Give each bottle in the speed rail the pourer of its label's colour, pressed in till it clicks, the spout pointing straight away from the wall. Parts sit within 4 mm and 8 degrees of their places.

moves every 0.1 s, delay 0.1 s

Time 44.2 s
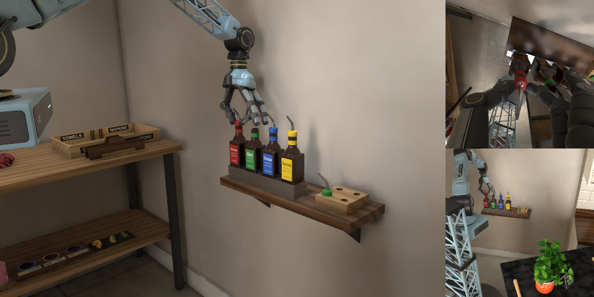C515 R511566593494599486581497441020t500478674i530594676m500522677r470595676e438443535

R500499500t500528487m500456476
R500501500t500510497m500483495
Rt500499500m500499500
R500499499m500501500
Rt500500499
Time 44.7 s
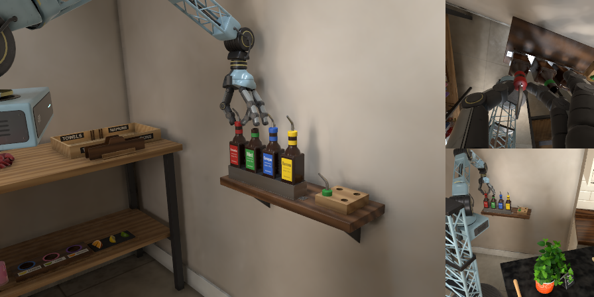C515 R511566593494599486581497441023t500477675i530594676m500523678r470595676e438443535

R500498500t500500499m500500499
R500491500t500499499m500502499
R500481499t500494500i500510495m500506500r500510495
R499469498t500493501i500519489r500517491
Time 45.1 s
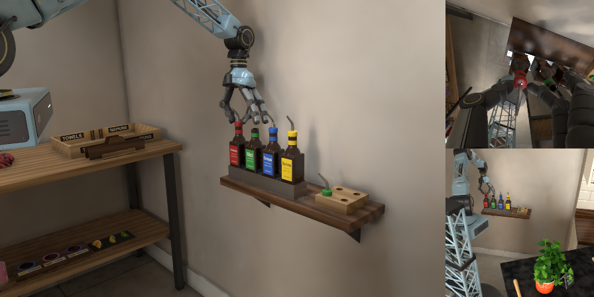C515 R511564593494599487581497441027t500475674i530595676m500525677r470595676e438442535

R497461495i500520489r500520488
R493460486t500496501i500519487r500516489
R489464474501500500500i500512491r500514490
R490469459502500499500i500509493r500510492e481454476
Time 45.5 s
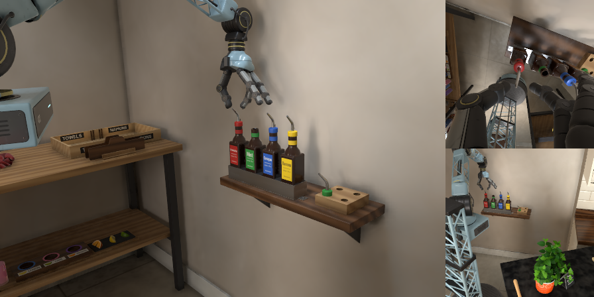C515 R509549590494599487581497441038t500469675i530617663m500530678r470616664e434432531

R495474446502500499500
R504485439502500499500
R513496437i500501499
R522506439501501500500r500501499
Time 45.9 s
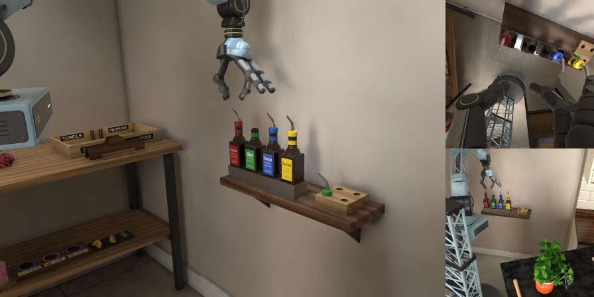C515 R509540567497600491581497441039t500468676i530624657m500530678r470624658e428414518

R527511442502501500500
R531516444
R533519447501501499500
R535523451501502499500
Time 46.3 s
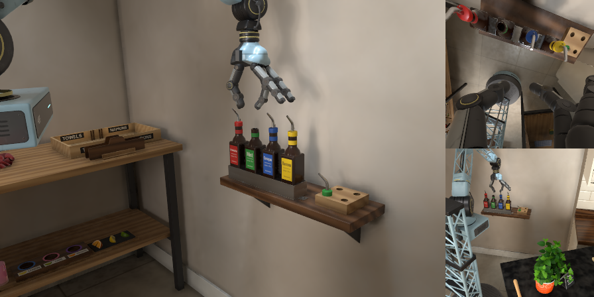C515 R520545543496600493580499441039t500468676i530625657m500530678r470625657e436409508

R537526454501503499500
R541529458501505499500
R544531463501507499500
R546535471502509498500
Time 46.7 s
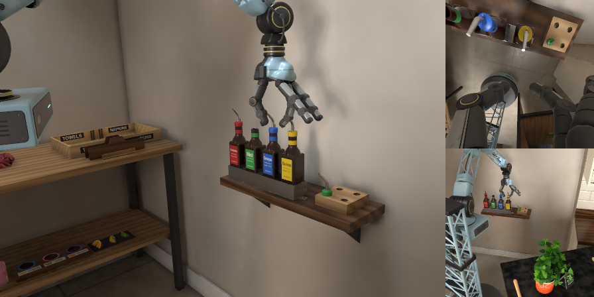C515 R537556525497600495577499436039t500468676i530625657m500530678r470625657e449415502

R547538479502512498500
R549540489502514498500
R549541499502516498500
R546540508502517497500
